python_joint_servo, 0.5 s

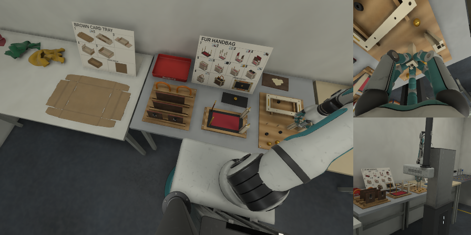R joints 43 52 93 0 35 136, 477 -386 111, 0 0 -100, -100 -2 0, 17, tips 0 -17 146, 16 -5 146, 9 14 146, -9 14 146, -14 -4 146. Torso joints 874. Base. Camera 0 198 938, 38 9 -92, 24 -97 0
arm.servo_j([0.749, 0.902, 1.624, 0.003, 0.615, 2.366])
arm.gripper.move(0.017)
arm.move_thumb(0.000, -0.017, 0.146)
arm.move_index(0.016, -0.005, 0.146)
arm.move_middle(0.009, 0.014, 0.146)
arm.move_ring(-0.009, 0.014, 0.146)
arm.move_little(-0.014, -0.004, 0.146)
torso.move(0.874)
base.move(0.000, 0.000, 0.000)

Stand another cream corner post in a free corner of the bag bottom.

arm.servo_j([0.699, 0.693, 1.757, 0.003, 0.689, 2.303])
arm.gripper.move(0.002)
arm.move_thumb(0.000, -0.006, 0.141)
arm.move_index(0.001, 0.000, 0.137)
arm.move_middle(0.004, 0.001, 0.140)
arm.move_ring(-0.002, 0.002, 0.139)
arm.move_little(0.001, -0.002, 0.138)
